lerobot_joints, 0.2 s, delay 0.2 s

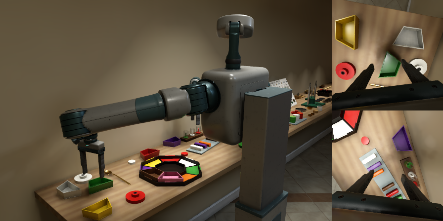R joints 55 54 -49 98 -109 103 -25, 598 -415 177, 0 0 -100, 86 -51 0, 94. L joints 76 61 -94 103 80 -75 -29, 558 402 99, -1 0 -100, 95 31 -1, 94. Torso joints 858. Base. Camera -639 1086 764, 69 -68 -26, -71 -71 -1
{"right_j1.pos": 54.7, "right_j2.pos": 54.5, "right_j3.pos": -49.4, "right_j4.pos": 97.7, "right_j5.pos": -108.6, "right_j6.pos": 102.6, "right_j7.pos": -25.3, "right_grip.pos": 74, "left_j1.pos": 75.7, "left_j2.pos": 61.3, "left_j3.pos": -94.4, "left_j4.pos": 102.6, "left_j5.pos": 79.6, "left_j6.pos": -75.1, "left_j7.pos": -29.4, "left_grip.pos": 74, "t1.pos": 857.7, "forward.pos": 0.0, "left.pos": 0.0, "turn_left.pos": 0.0}

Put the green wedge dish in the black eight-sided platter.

{"right_j1.pos": 54.7, "right_j2.pos": 54.5, "right_j3.pos": -49.3, "right_j4.pos": 97.8, "right_j5.pos": -108.5, "right_j6.pos": 102.6, "right_j7.pos": -25.2, "right_grip.pos": 74, "left_j1.pos": 76.6, "left_j2.pos": 56.9, "left_j3.pos": -95.1, "left_j4.pos": 100.2, "left_j5.pos": 79.9, "left_j6.pos": -75.5, "left_j7.pos": -52.7, "left_grip.pos": 74, "t1.pos": 857.5, "forward.pos": 0.0, "left.pos": -0.2, "turn_left.pos": 0.0}
